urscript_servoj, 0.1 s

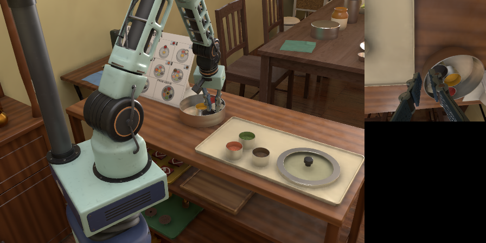R joints -12 30 14 117 -2 14 -13, 495 237 956, 26 23 -94, -61 79 3, 20. Torso joints 420. Base. Camera -225 -736 1617, 44 74 -51, 84 -54 -6
servoj([-0.2092, 0.5264, 0.2410, 2.0416, -0.0270, 0.2494, -0.2253])
rq_move(218)
set_torso([0.420])
set_base([0.000, 0.000, 0.0000])

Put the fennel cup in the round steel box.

servoj([-0.2347, 0.4903, 0.1389, 2.0878, -0.0065, 0.2333, -0.1306])
